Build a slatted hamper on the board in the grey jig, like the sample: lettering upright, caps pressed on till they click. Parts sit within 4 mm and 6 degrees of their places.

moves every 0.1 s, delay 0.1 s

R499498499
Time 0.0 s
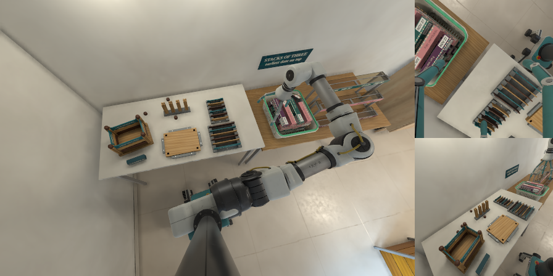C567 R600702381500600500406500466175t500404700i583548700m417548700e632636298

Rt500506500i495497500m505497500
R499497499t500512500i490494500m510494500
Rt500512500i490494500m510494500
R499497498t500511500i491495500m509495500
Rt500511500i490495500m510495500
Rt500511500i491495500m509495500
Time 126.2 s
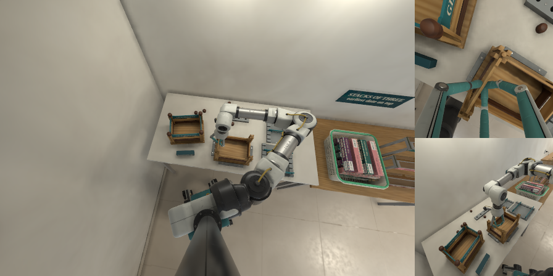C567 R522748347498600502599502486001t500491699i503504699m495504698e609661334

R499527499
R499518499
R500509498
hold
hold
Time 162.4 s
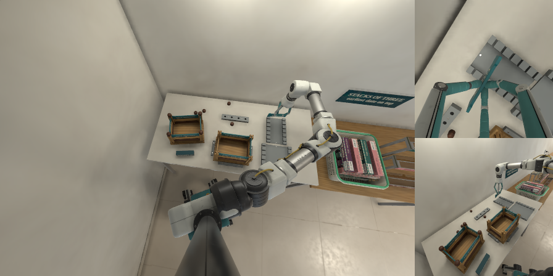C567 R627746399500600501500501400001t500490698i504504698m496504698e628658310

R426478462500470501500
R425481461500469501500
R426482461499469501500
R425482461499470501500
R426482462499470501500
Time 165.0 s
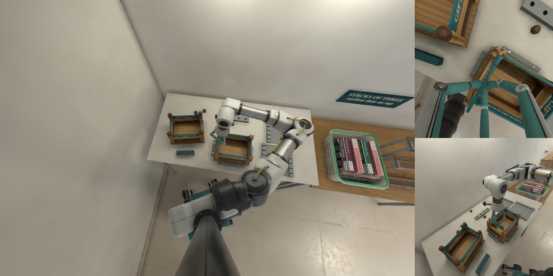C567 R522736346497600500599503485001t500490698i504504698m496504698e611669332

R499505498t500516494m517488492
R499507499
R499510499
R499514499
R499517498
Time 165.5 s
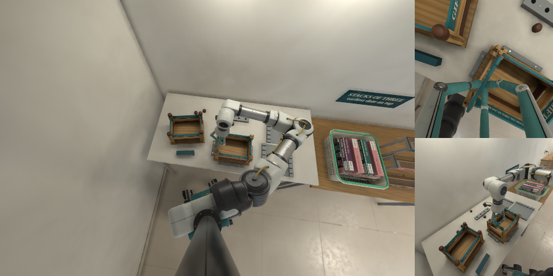C567 R522740346497600500599503484001t500490698i504504698m496504699e611670331

R499520498
R499521498
R499518498
R499513499
R499507499
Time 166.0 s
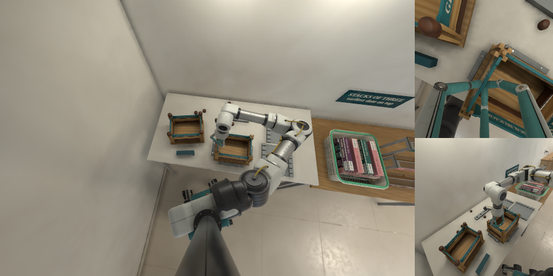C567 R522747346497600500599503484001t500490698i504504698m496504699e611673331

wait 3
Rt500508497i491494496m509494496
R500499499t500501500i500500501m500500501
Rt500499500i501500500m499500500
R499497499t500499500i501500500m499500500
R499492499t500498499i502500499m498500499
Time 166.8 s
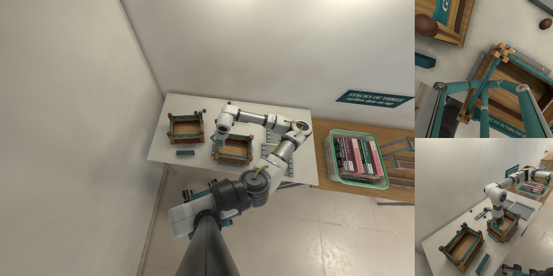C567 R522749346497600500599503484005t500488699i506505699m495505699e611673330

R498483499t500498499i502501499m498501499
R497468502t500491500i510505500m488506500
R494457508t500486501i514507501m485508501e496485507
R486459524t500485501i515508501m484508501
R476470541t500492501
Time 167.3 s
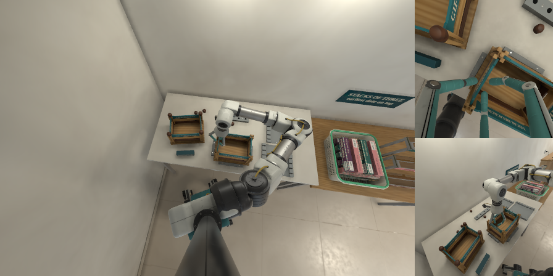C567 R521739348497600500599503484033t500475699i518511699m481512699e610671332

R467483557i505502500
R462492566500500499500m499500500
R460497570t500501500
R459499570
R459499571
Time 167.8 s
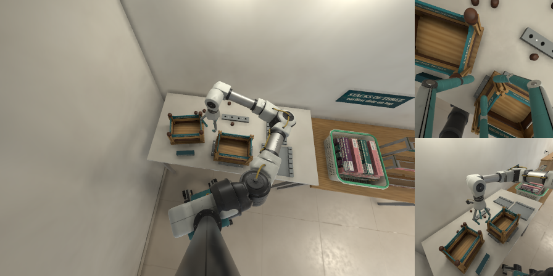C567 R506733376498600499599502484046t500471700i525514699m475515700e589672346

R459499571
R459499572501499499500
R459500571
R461500568
R464502563
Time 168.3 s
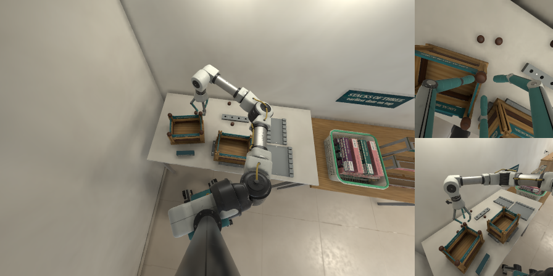C567 R489734406499600498599500485046t500471700i525514699m475515700e562670356

R470514553
R476530542
R483551529503500499500
R489567520
R494576511
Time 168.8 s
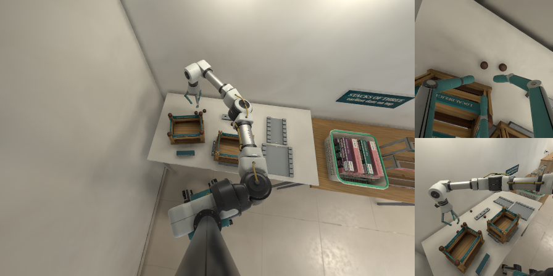C567 R480745422500600499599500485046t500471700i525514699m475515700e543669358

R496575506
R498561502
R499544499501500500500
R500524498
hold
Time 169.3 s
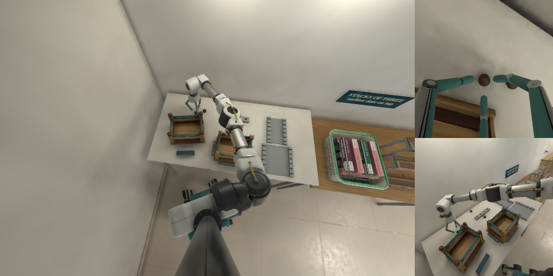C567 R479771425500600500599500485046t500471700i525514699m475515700e531679354

hold
hold
hold
R500507498t500505500i496498500m505497500
R500514498
R500517497t500505500i496498500m505497500
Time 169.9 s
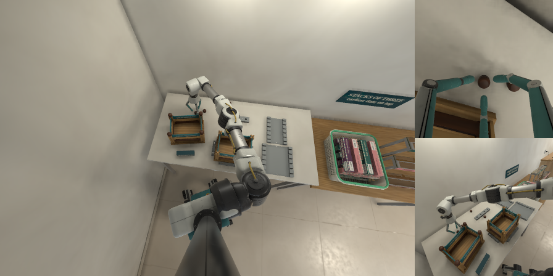C567 R479774425500600500599500485043t500472700i524514699m476514700e530681354

R500513498t500505500i496498500m505497500
Rt500505500m505497500
Rt500505500i496498500m505497500
Rt500505500i496498500m505497500
Rt500502499i498499500m503498499
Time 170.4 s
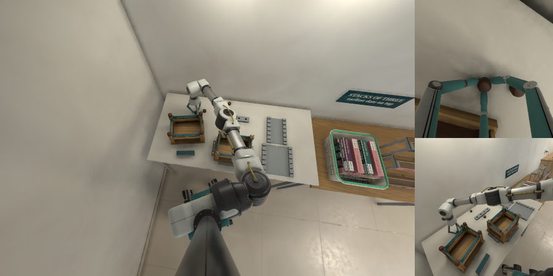C567 R479779425500600500599500485027t500481700i519511699m484510700e527682353

Rt500506498i493496498m508495497
R500498497t500510497i488493496m513492495
R500491497t500511496i486491494m514492494
R500482497i487492495
R500465497
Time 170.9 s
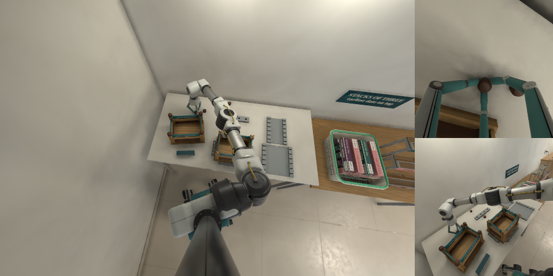C567 R479778425500600500599500485024t500482699i517510699m486509699e527682353

R501450496t500510497
R503435492
R505426487
R508423479
R511424470
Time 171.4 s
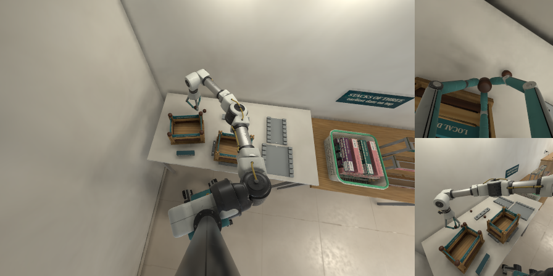C567 R480755423500600501599500485024t500483699i517510699m486509699e539675356

R516433458
R521445446499500499500
R526463435
R528479428
R530492424
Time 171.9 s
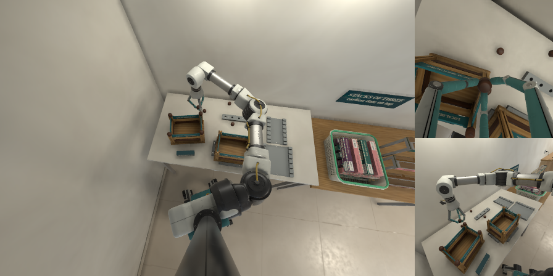C567 R488732404500600501599500485024t500482699i517510699m486509699e561667357

R530499422498500499500
R530501422
R530502422
R530503422
R530503422498500499500
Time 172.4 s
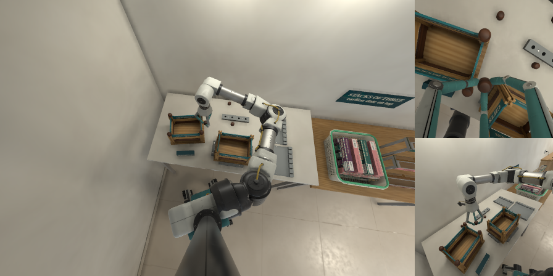C567 R501731372501600501599499485024t500483699i517510699m486509699e583670350

R530503422
R529503423
R528503425499500499500
R527503429i487491495
R521505443
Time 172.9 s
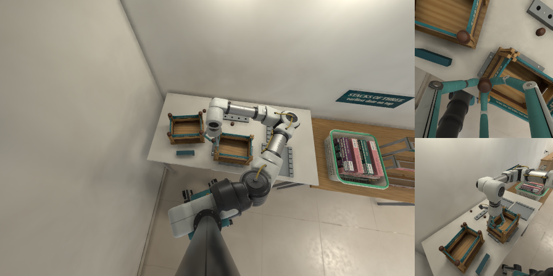C567 R513733341502600501599498485024t500482699i517510699m486509699e598671342

R515506459
R508505477
hold
hold
hold
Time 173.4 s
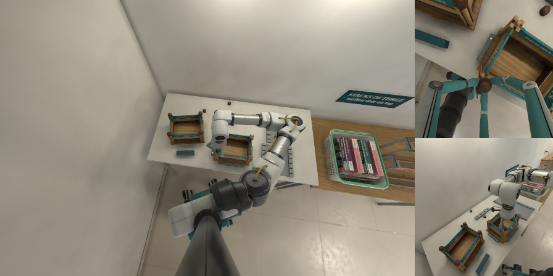C567 R519735328502600500599498485024t500482699i518510699m486509699e604671337

hold
R498506498
R498512498
R498514498
R499512498
R499508498
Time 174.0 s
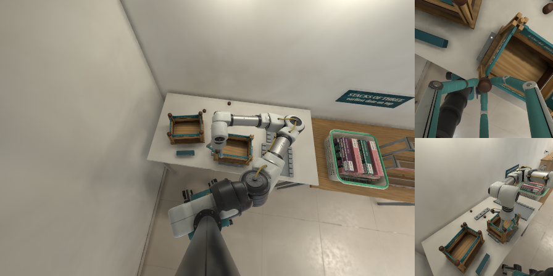C567 R518738328502600500599498485024t500482699i518510699m486509699e604673337

R499506499
R499505499
R499504499
R499503498
hold
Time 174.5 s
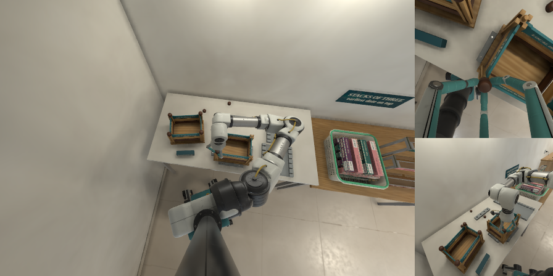C567 R518741328502600500599498485024t500482699i518510699m486509699e604674336

hold
Rt500509498i486492495m512492496
hold
hold
R499498499t500505499i493496498m506497498
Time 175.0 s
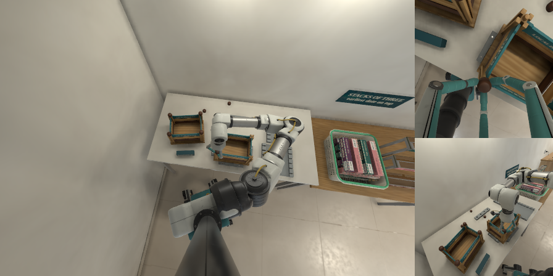C567 R518742328502600500599498485024t500482699i517510699m485508699e604674336

Rt500501500i501500500m501500500
Rt500499500m500501500
R500496499i501501500m499501500
R500486498t500498500i501501500m498501500
R501477498t500498500i502501500m498501500
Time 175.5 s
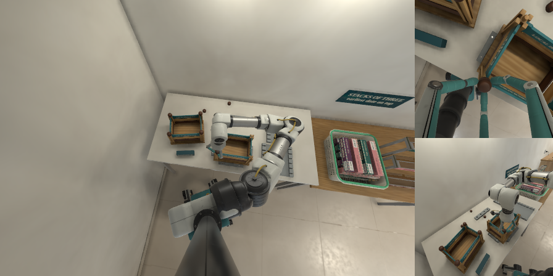C567 R518741328502600500599498485028t500480699i519511699m484510699e604674336

R508479497t500492500i507504500m492504500
R515487497t500492500i506503500m492504500
R520496496i503502500
R519500497
R512504498
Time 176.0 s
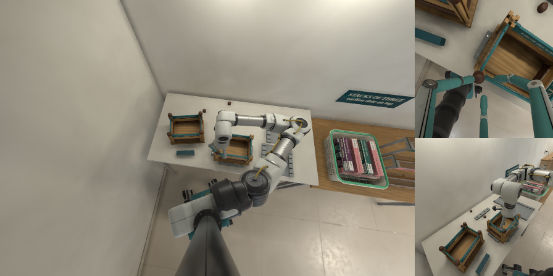C567 R523735327502600500599498485045t500471700i525515699m475514700e608670334

R505507498
R501510498
R500512498
R500513499t500498501
R501513499
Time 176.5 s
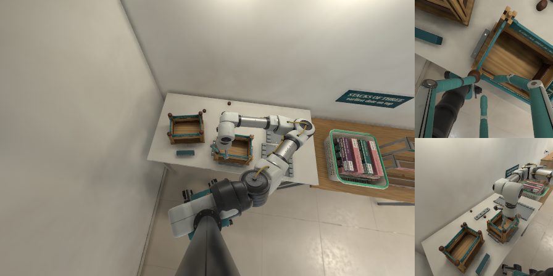C567 R525738328501600500599499485043t500474698i525515699m475514700e612670331

Rt500495503
R502510499t500493504
R502501499
R502493498t500492504
R501493499t500492503
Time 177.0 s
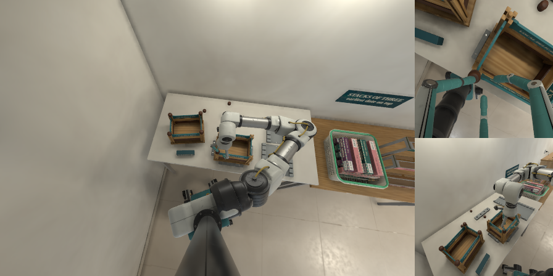C567 R526737328500600500599500485045t500472699i525515699m475514700e614669330

Rt500495502
R499496498t500501500
Rt500504498
Rt500504498
hold
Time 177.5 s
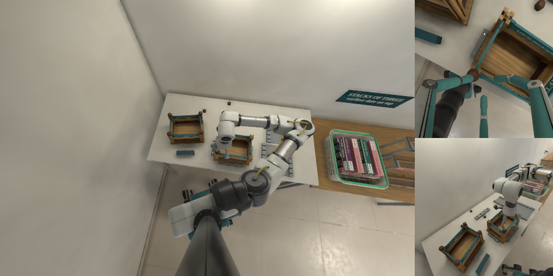C567 R526736327502600500599498485046t500470700i525515699m475514700e612669331

R497497503t500501500
R495493511
R490492528
R485495547
R481499562
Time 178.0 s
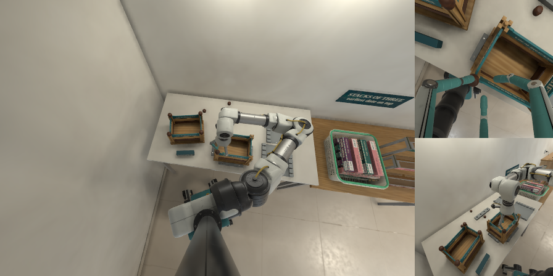C567 R523734335502600500599498485046t500471700i525515699m475514700e609669334

R478501572e479501518
R477502575
R477502577501500501500
R477503577
R477503577
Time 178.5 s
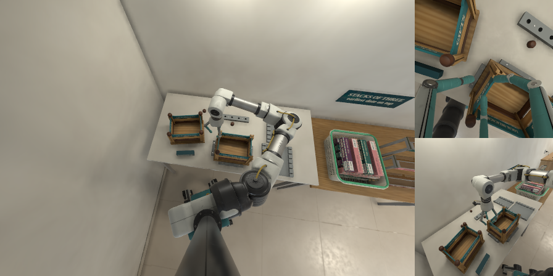C567 R515735363502600499599498485046t500471700i525515699m475514700e600671340

R477504577
R476503577
R476504577
R477505577502500501500
R477511575
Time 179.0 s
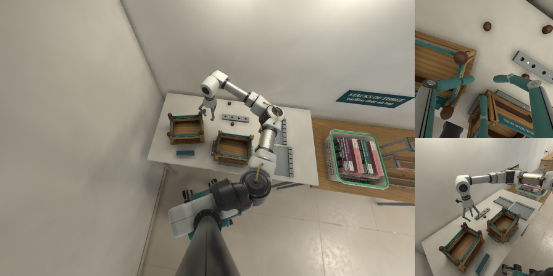C567 R505737396502600498599498485046t500471700i525515699m475514700e582672350

R478521573
R480535565
R483550555
R487561541502500501500
R492568527
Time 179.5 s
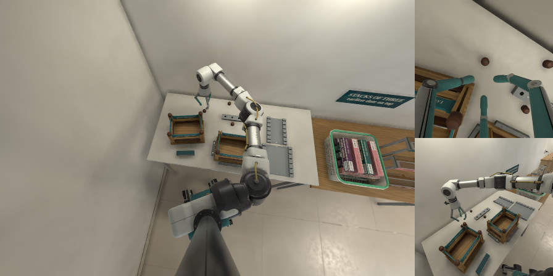C567 R497750424501600498599499485046t500471700i525515699m475514700e558672356

R495564515
R498552506
R499534501
R500517499
hold
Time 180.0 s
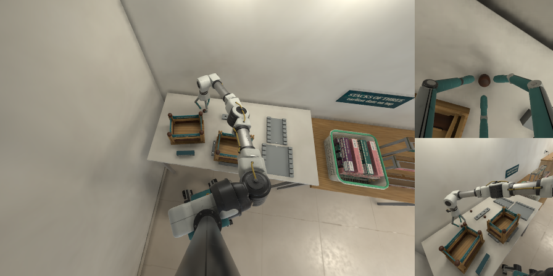C567 R496773430500600499599500485046t500471700i525515699m475514700e542681355

hold
hold
hold
R500506497t500503500i498499500m503499500
R500513497t500505500i497498500m504498500
R500516497t500506500i497498500m504497500
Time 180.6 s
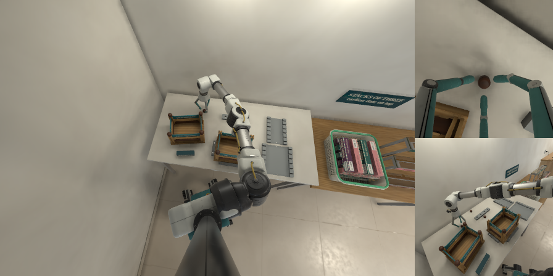C567 R496774430500600500599500485044t500472700i525515699m475514700e542681355

R500513497t500505500i497498500m504497500
Rt500505500i497498500m504497500
R500502498t500505500i497498501m504498500
Rt500505500i497498501m504498500
Rt500506500i496498500m504498500
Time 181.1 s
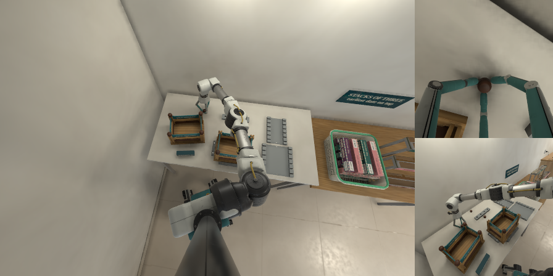C567 R496779429500600500599500485029t500481700i520511699m482510700e540683354

Rt500501500i498499500m501500500
R500497497t500504498i493496498m506496498
R500491497t500508497i488492496m512493496
R500482497t500511496i485491494m515492494
R500466497
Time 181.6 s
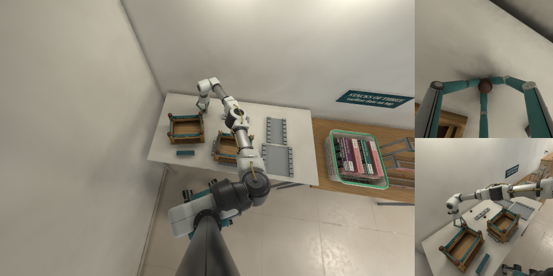C567 R496779429500600500599500485024t500484699i518511700m484509700e540683354

R501451495
R504437489500500499500m513493495
R508431481
R514439468
R519454454
